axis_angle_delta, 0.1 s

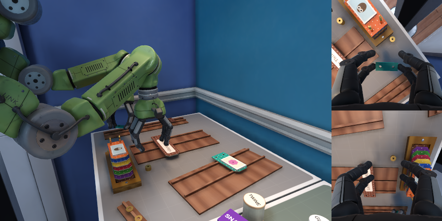R 372 -79 88, -1 -1 -100, -100 5 1, 64, tips 18 -41 147, 18 40 146, -18 40 146, -18 -40 146. L 324 120 91, -24 -23 -94, -69 73 0, 51, tips 18 33 146, 18 -33 146, -18 -34 147, -18 34 147. Base. Camera 154 -626 386, 43 85 -31, 88 -46 -5

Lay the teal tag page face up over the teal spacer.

right position: 4.9 -3.2 -0.7; rotation: -0.02 -0.28 0.96 1.6; gripper: 6.5; thumb: 0.0 -0.1 0.0; index: 0.0 0.0 0.0; middle: 0.0 0.0 0.0; ring: 0.0 -0.1 0.0
left position: -1.3 -2.9 0.9; rotation: -0.04 0.01 1.00 11.5; gripper: 5.1; thumb: 0.0 0.0 0.0; index: 0.0 0.0 0.0; middle: 0.0 0.4 -0.1; ring: 0.0 -0.5 -0.1
